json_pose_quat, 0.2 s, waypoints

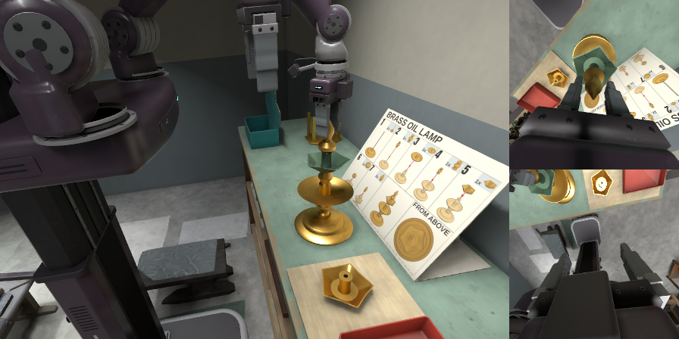R 319 -148 471, 0 0 -100, 0 -100 0, 94. L 496 3 304, 0 0 -100, 79 62 0, 42. Base. Camera 249 -589 553, 9 87 -49, 99 -15 -8
{"right": {"position": [0.319, -0.148, 0.471], "rotation": [0.000, -1.000, 0.000, 0.001], "gripper": 0.094}, "left": {"position": [0.496, 0.003, 0.304], "rotation": [0.000, 0.436, 0.900, -0.001], "gripper": 0.042}, "base": [0.000, 0.000, 0.000]}

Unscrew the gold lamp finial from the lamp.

{"right": {"position": [0.318, -0.148, 0.471], "rotation": [0.000, -1.000, 0.000, 0.000]}, "left": {"position": [0.495, 0.003, 0.300], "rotation": [0.003, 0.436, 0.900, -0.001]}}
